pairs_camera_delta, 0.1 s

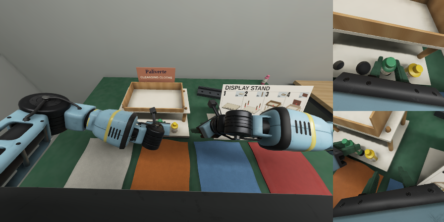R 151 77 529, -31 19 93, 84 -41 36, 54. L -33 65 599, 8 -12 99, 99 9 -7, 32. Base. Camera 1372, 0 -67 -74

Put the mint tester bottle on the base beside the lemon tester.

R: position x=+0 y=+0 z=+0 rotation rx=+0.0 ry=+0.0 rz=+0.1 | L: position x=+2 y=+1 z=+1 grip=-15
